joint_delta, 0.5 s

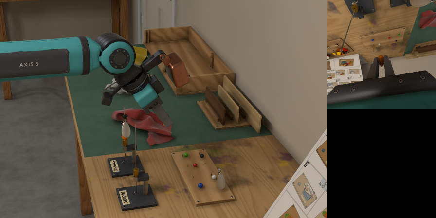R joints -27 -14 108 -5 52 9, 580 241 201, 53 19 -83, -33 94 0, 15. Camera 643 -936 826, -5 89 -45, 100 6 1

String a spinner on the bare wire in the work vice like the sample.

R536423511527567451493
